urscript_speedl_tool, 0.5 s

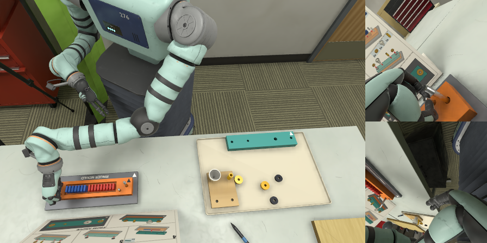R -290 659 432, 56 -25 -79, 42 91 1, 81, tips 13 -10 103, 18 89 104, 3 90 105. L -374 748 147, 3 100 -8, -7 8 99, 0, tips 15 -29 90, 16 -45 92, 5 -38 53. Base. Camera 792, 3 87 50, 100 -3 0

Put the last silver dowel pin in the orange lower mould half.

speedl(in_tool([0.000, 0.000, 0.000, 0.00, 0.00, 0.00]), a=5) # right
rq_move(0) # right
set_thumb([0.000, 0.000, 0.000]) # right
set_index([0.000, 0.000, 0.000]) # right
set_middle([0.000, 0.000, 0.000]) # right
speedl(in_tool([0.002, 0.002, 0.013, 0.00, 0.00, 0.00]), a=5) # left
rq_move(255) # left
set_thumb([0.000, 0.000, 0.000]) # left
set_index([0.000, 0.000, 0.000]) # left
set_middle([0.000, 0.000, 0.000]) # left
set_base([0.000, 0.000, 0.000])
